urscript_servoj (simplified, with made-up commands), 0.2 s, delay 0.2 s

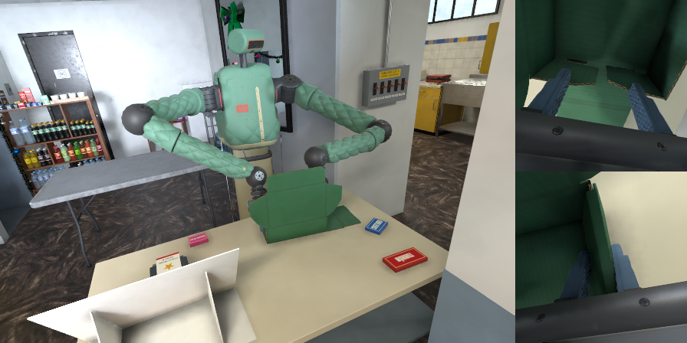R joints 95 28 -126 112 47 -57 101, 739 -55 34, 47 3 -88, 5 -100 -1, 26. L joints 59 43 -70 109 67 -94 -29, 711 168 84, 0 0 -100, -100 0 0, 72. Torso joints 847. Base. Camera 1653 -169 676, -91 10 -39, 15 98 -10
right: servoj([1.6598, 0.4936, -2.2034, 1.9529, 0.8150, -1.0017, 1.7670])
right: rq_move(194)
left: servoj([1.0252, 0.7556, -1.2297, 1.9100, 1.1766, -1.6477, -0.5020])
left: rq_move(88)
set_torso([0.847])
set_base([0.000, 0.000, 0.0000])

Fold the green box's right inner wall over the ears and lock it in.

right: servoj([1.6516, 0.5122, -2.1922, 1.9554, 0.8172, -1.0132, 1.7473])
right: rq_move(222)
left: servoj([1.0177, 0.7541, -1.2338, 1.8987, 1.1809, -1.6424, -0.5095])
left: rq_move(83)
set_torso([0.842])
set_base([0.000, 0.000, 0.0001])
